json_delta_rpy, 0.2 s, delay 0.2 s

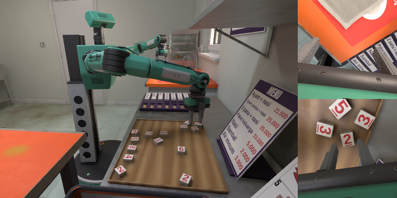R 616 -521 61, 0 0 -100, 97 24 0, 40. L 520 241 254, 0 0 -100, 56 -83 0, 110. Base. Camera 376 -1247 424, 2 95 -32, 100 -2 -2

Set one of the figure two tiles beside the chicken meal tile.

{"right": {"position": {"x": 0.9, "y": 0.9, "z": -12.2}}}
